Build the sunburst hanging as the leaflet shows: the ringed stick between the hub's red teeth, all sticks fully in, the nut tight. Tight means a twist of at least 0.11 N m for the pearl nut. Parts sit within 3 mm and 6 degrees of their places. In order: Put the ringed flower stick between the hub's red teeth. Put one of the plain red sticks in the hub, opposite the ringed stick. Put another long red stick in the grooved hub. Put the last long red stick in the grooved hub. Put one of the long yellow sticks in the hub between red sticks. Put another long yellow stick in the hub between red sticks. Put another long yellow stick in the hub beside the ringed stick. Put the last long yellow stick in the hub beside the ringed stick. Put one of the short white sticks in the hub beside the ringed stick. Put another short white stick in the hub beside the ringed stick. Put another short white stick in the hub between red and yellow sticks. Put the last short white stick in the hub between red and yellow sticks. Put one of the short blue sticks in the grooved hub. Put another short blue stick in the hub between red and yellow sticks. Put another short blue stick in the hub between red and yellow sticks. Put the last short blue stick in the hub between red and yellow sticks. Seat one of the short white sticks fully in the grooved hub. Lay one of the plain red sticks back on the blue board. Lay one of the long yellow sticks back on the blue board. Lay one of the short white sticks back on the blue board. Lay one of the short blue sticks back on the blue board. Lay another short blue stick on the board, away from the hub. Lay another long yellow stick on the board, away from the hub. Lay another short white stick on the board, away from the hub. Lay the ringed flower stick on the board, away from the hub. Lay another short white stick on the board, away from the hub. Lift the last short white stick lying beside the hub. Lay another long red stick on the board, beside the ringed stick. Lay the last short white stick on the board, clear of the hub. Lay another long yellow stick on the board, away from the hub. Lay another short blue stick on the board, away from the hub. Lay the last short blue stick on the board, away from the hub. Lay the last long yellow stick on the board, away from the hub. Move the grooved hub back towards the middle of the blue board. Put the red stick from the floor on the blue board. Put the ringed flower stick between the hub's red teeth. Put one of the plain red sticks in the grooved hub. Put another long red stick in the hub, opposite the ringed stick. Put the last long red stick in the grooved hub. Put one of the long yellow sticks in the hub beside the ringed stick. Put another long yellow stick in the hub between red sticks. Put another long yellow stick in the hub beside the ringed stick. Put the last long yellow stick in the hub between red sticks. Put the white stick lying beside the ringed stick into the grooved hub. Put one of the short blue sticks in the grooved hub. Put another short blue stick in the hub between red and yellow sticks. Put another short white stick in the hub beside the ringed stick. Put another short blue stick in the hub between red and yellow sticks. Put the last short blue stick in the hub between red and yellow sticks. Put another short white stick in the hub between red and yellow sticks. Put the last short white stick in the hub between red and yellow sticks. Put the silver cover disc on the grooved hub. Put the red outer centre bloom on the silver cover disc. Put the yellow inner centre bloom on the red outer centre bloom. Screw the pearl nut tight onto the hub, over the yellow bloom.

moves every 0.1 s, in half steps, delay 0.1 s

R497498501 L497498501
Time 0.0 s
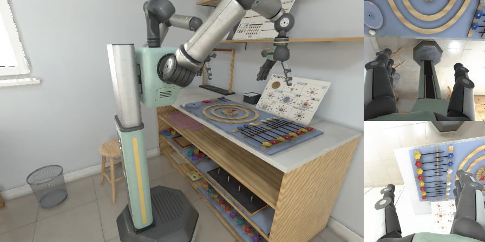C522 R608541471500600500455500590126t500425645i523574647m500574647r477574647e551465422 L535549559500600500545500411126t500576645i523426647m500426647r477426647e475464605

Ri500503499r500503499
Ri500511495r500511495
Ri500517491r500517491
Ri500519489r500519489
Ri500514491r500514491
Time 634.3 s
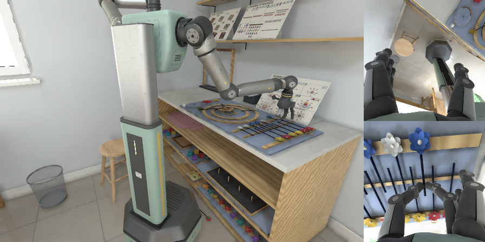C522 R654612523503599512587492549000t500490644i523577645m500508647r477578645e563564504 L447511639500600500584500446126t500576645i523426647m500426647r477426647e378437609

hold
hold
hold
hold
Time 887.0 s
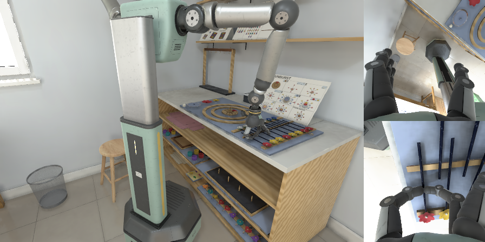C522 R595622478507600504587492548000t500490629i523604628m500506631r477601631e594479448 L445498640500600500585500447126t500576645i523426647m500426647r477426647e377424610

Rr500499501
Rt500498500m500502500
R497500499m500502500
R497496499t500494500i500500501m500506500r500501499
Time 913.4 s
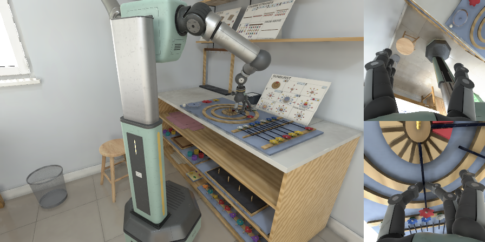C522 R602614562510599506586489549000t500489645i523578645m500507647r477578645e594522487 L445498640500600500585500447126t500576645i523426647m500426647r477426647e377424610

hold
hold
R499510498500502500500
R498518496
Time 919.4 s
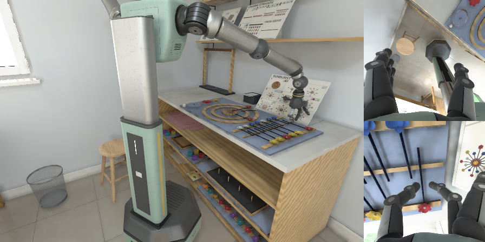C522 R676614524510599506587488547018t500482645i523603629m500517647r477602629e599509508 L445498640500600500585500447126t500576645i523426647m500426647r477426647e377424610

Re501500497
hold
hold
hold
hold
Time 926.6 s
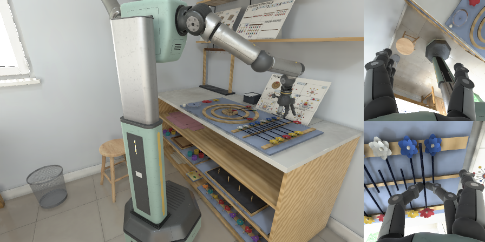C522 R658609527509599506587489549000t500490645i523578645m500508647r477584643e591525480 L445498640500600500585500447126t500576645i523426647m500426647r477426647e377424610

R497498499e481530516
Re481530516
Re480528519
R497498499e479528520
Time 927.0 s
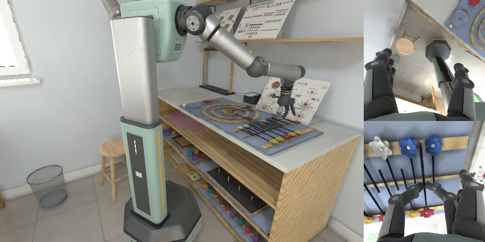C522 R658609527509599506586489549000t500490645i523578645m500508647r477584643e587531483 L445498640500600500585500447126t500576645i523426647m500426647r477426647e377424610

Re478528522
Re478528522
R497498499
Re493510508
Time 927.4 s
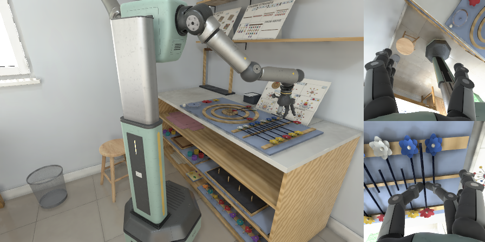C522 R657609527509599506586489549000t500490645i523578645m500508647r477584643e583536487 L445498640500600500585500447126t500576645i523426647m500426647r477426647e377424610

hold
hold
hold
hold
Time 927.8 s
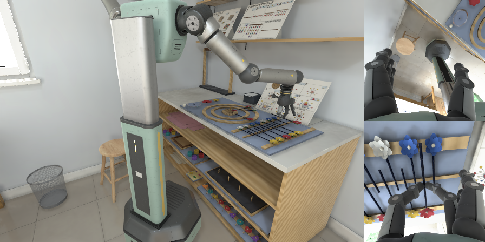C522 R658609527510599506586489549000t500490645i523578645m500508647r477584643e582537487 L445498640500600500585500447126t500576645i523426647m500426647r477426647e377424610

Re492508511
Re478522522
Re470530529
Re468530530
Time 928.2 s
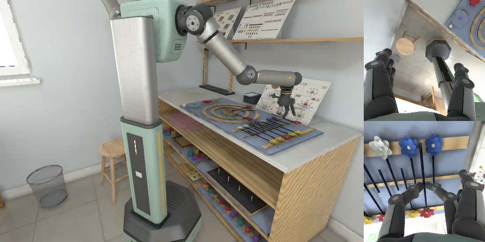C522 R658609527509599506586489549000t500490645i523578645m500508647r477584643e578541491 L445498640500600501585500447126t500576645i523426647m500426647r477426647e377424610

Re467528528
Re468524525
R496498497e469522522
Re471520519
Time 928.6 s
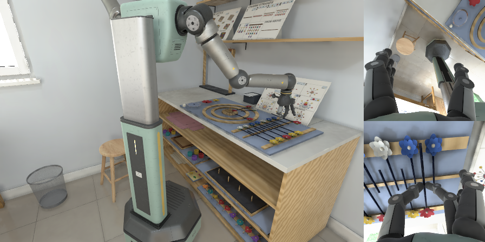C522 R657609527509599506586489549000t500490645i523578645m500508647r477584643e571547497 L445498640500600500585500447126t500576645i523426647m500426647r477426647e377424610

Re475518517
Re477514516
R499498498e480512514
Re483510511
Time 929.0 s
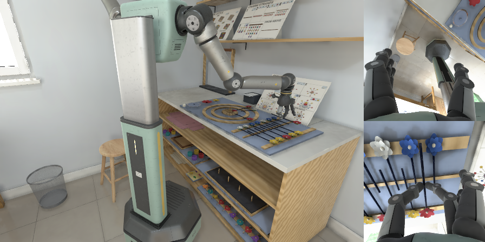C522 R657609527509599506586489549000t500490645i523578645m500508647r477584643e566550501 L445498640500600500585500447126t500576645i523426647m500426647r477426647e377424610

hold
hold
hold
R490498503497506499500
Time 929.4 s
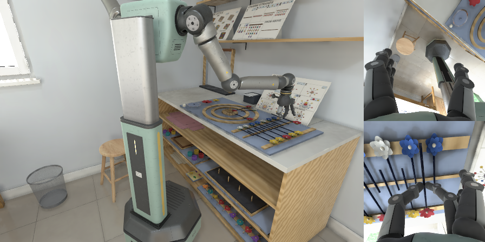C522 R657609527510599506586489549000t500490645i523578645m500508647r477584643e565551501 L445498640500600500585500447126t500576645i523426647m500426647r477426647e377424610

R476498510497512499500
R457498521499520498500
R436498530500530500500
R415498540500540500500
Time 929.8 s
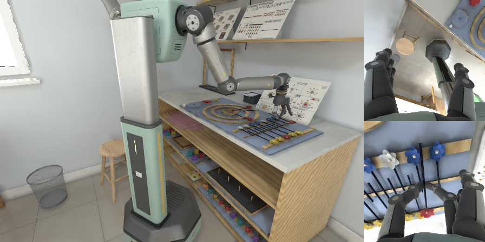C522 R649609531511599503593489535000t500490645i523578645m500508647r477584643e556555502 L445498640500600500585500447126t500576645i523426647m500426647r477426647e377424610

R402500549500550500500
R389500555500556500500
R385498557500556500500
R385500557500556500500
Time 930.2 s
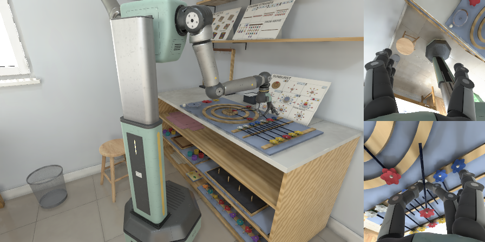C522 R622609545512599498599488491000t500490645i523578645m500508647r477584643e540561498 L445498640500600500585500447126t500576645i523426647m500426647r477426647e377424610

R385500557500558500500
R387500556500558500500
R387500556500558500500
R387500556500556500500
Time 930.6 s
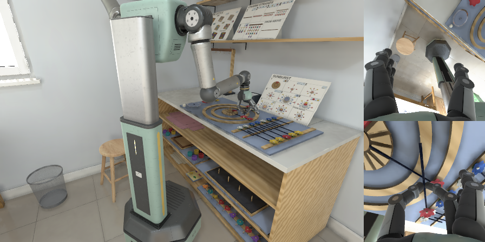C522 R597610557511599493585487450000t500490645i523578645m500508647r477584643e536562490 L445498640500600500585500447126t500576645i523426647m500426647r477426647e377424610

R388502558501556502500
R394506555501556502500t500507497m500492497
R402510551500550500500
R421514539500540500500
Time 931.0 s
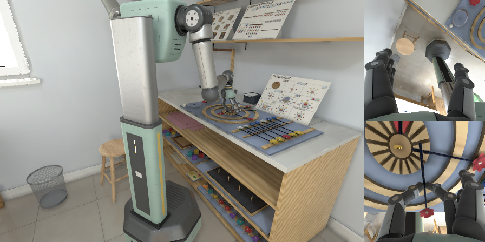C522 R577611568508599490562487423000t500490644i523578645m500508647r477584643e538562491 L445498640500600500585500447126t500576645i523426647m500426647r477426647e377424610

R438518529501532502500
R461514520501520502500
R479510508501510502500
hold
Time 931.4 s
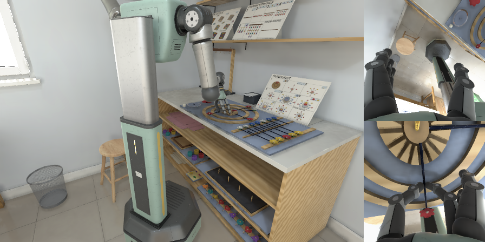C522 R567615573506599489548488413000t500491644i523578645m500509647r477584643e537562494 L445498640500600500585500447126t500576645i523426647m500426647r477426647e377424610

R499500498
hold
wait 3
R503500496
hold
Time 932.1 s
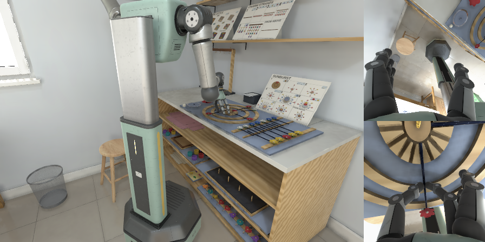C522 R567615573506599489549488413000t500491644i523578645m500509647r477584643e537562494 L445498640500600500585500447126t500576645i523426647m500426647r477426647e377424610

hold
hold
R499506498
R499514498500498500500
R498516496
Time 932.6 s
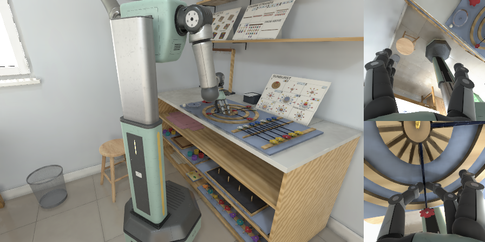C522 R567616573506599489549488414000t500491644i523578645m500509647r477584643e536562494 L445498640500600500585500447126t500576645i523426647m500426647r477426647e377424610

R498514496
R499510498
R502506499
R504502500
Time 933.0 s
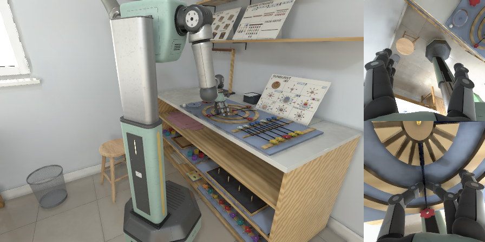C522 R567619573506599489549488414000t500491644i523578645m500509647r477584643e535563494 L445498640500600500585500447126t500576645i523426647m500426647r477426647e377424610

R504500500
R504500498
hold
hold
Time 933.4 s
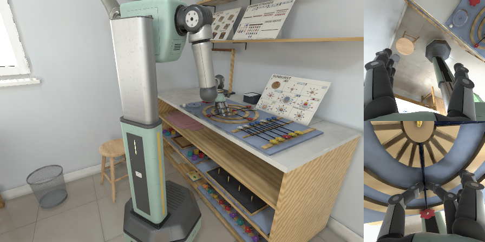C522 R567619573506599489549488414000t500491644i523578645m500509647r477584643e535562495 L445498640500600500585500447126t500576645i523426647m500426647r477426647e377424610

Rt500504498m500493497r500504498
Rt500501499m500498499r500501499
Rt500499500m500501500r500499500
Rr500499501
Rt500499500m500501500r500497502
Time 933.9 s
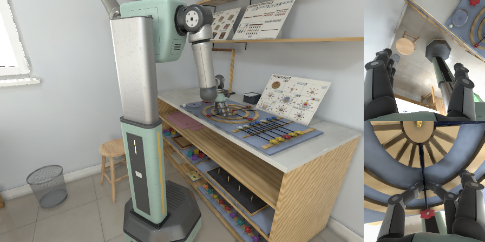C522 R567619573506599489549488414003t500489644i523578645m500510647r477584643e535563495 L445498640500600500585500447126t500576645i523426647m500426647r477426647e377424610

Rt500499500m500501500
Rt500496500i500505498m500504500r500503499
Rt500492500i500511494m500507499r500509494
Ri500514492r500512492
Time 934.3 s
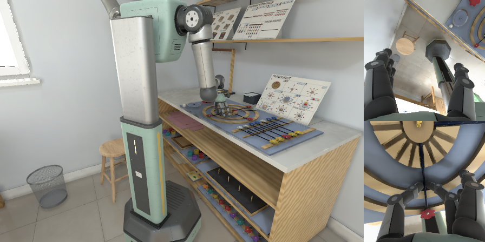C522 R568619573506599489549488414007t500488644i523580645m500512647r477585643e535563495 L445498640500600500585500447126t500576645i523426647m500426647r477426647e377424610

Rt500496501i500514492m500504500r500508494
Ri500513491m500501500r500512491
R500490500t500499500i500511492
R501480497t500499500i500508494r500508493
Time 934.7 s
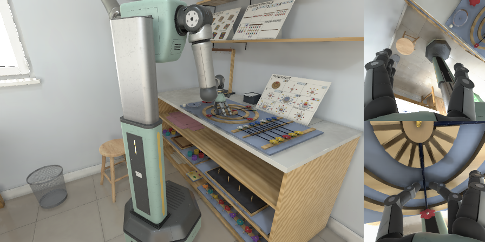C522 R567619573506599489549488414016t500483645i523596635m500517647r477596635e536562495 L445498640500600500585500447126t500576645i523426647m500426647r477426647e377424610

R504472494500498500500
R508468489500494500500i500502498r500503497
R521468474500484500500r500503498
R536472455500474500500i500502498r500503498
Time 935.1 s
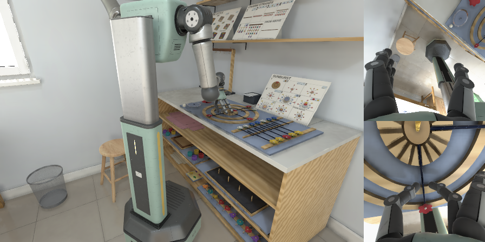C522 R570612571507599490554488417017t500482645i523600631m500517646r477599632e538562492 L445498640500600500585500447126t500576645i523426647m500426647r477426647e377424610

R550482435501464502500i500503497r500504496
R564492419501454502500r500502498
R574496407500446500500r500502498
R579498403500442500500r500503497
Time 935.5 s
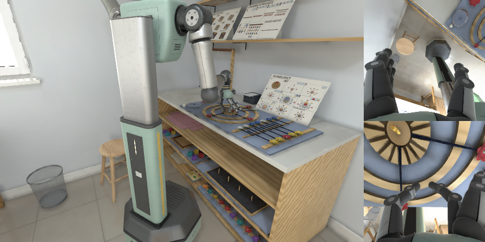C522 R581610557508599492575489435017t500482645i523600631m500517646r477600631e533562481 L445498640500600500585500447126t500576645i523426647m500426647r477426647e377424610

R580498400500442500500
R580498400500442500500
R581498402499440498500
R581500399499440498500
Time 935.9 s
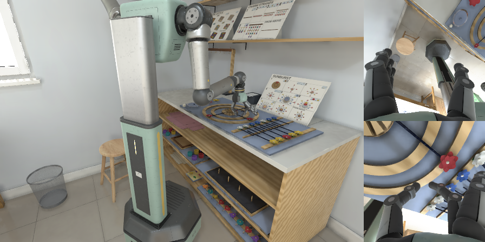C522 R599609535510599497596489474017t500482645i523600631m500517646r477600631e522563481 L445498640500600500585500447126t500576645i523426647m500426647r477426647e377424610

R582500401500442500500
R581500402500442500500
R576504406499444498500
R571508413499448498500
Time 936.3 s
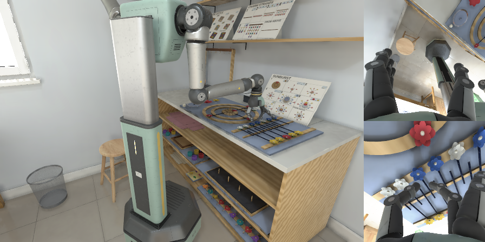C522 R616609514511599502598489518017t500482645i523600631m500517646r477600631e524564493 L445498640500600500585500447126t500576645i523426647m500426647r477426647e377424610

R558512428500456500500
R544514445500466500500
R527512464499480498500
R514508479499490498500
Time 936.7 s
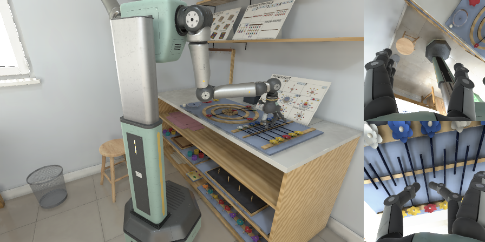C522 R629613499510599505588489547017t500482645i523600631m500517646r477600631e532563497 L445498640500600500585500447126t500576645i523426647m500426647r477426647e377424610

hold
R501500497
R498500501500500500500
hold
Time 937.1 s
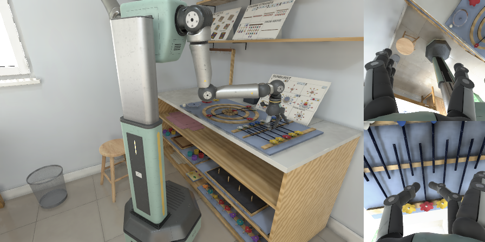C522 R629614498510599505587489548017t500482645i523600631m500517646r477600631e533563497 L445498640500600500585500447126t500576645i523426647m500426647r477426647e377424610

R499500498t500501500i500502498m500499500r500503498
R501512497t500505500m500495500
R500524500500498500500
R498526501t500505500i500503497m500495500
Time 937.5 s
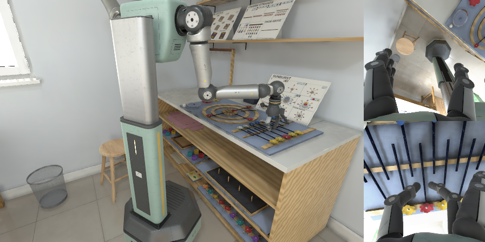C522 R630616498510599505586489549011t500485645i523599632m500514647r477602630e533563497 L445498640500600500585500447126t500576645i523426647m500426647r477426647e377424610

R499520498t500505500m500495500
R499512498t500505500m500495500
Rt500505500m500495500
Rt500502500m500498500
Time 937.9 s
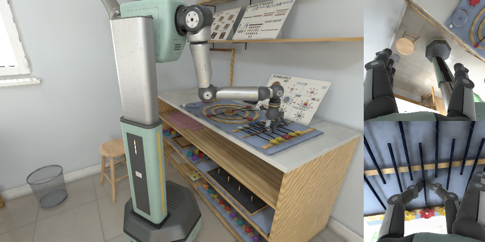C522 R630619498510599505586489549002t500489645i523599632m500509647r477602629e533563496 L445498640500600500585500447126t500576645i523426647m500426647r477426647e377424610

Rt500502499i500503497m500495498r500499501
Rt500505497i500499500m500490495r500494505
Ri500496503
Rt500506497i500494504m500490495r500494505
Rt500506498i500496503m500490496r500494505
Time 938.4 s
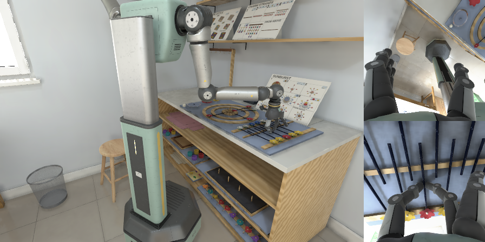C522 R630619498510599505586489549001t500490644i523594637m500508646r477598633e533563496 L445498640500600500585500447126t500576645i523426647m500426647r477426647e377424610

Ri500498502r500494505
Rr500493505
R499498498r500493504
R500486500
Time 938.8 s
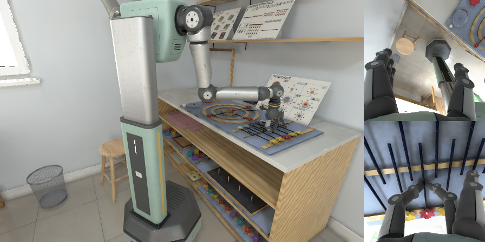C522 R630619498510599505586489549000t500490645i523590640m500508646r477589640e533563496 L445498640500600500585500447126t500576645i523426647m500426647r477426647e377424610

R500472500i500498501r500495503
R500458500r500493504
R496452502500504500500
R492450511500512500500i500497502r500496502
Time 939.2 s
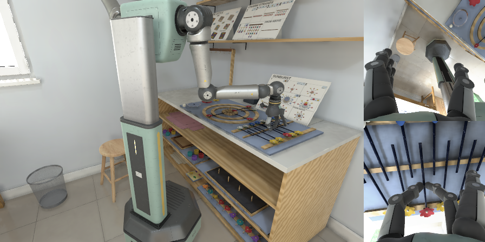C522 R630611499510599505587489548000t500490645i523588641m500508646r477582643e533563497 L445498640500600500585500447126t500576645i523426647m500426647r477426647e377424610

R487454524500520500500
R480466541500534500500i500497502r500498501
R472478556500548500500
R463490574500562500500i500500499
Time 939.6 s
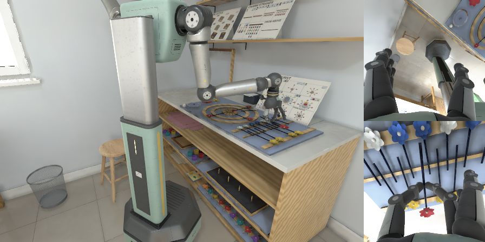C522 R625604508511599502596489525000t500490645i523585643m500508646r477580644e530563495 L445498640500600500585500447126t500576645i523426647m500426647r477426647e377424610

R457496589500574500500
R452500600500584500500i500499500r500499500
R447500609502592499500i500496502
R446502612502594499500i500494503r500499500
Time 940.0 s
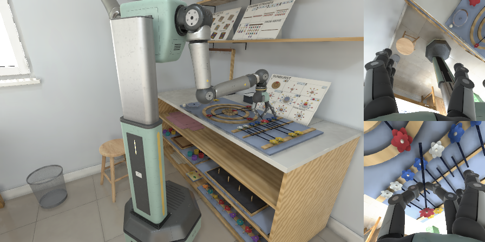C522 R616603526511599496596488473000t500490645i523584642m500508646r477579645e533563485 L445498640500600500585500447126t500576645i523426647m500426647r477426647e377424610

R446502612502594499500
R447500614502594499500
R447498614500594500500
R445498614500594500500
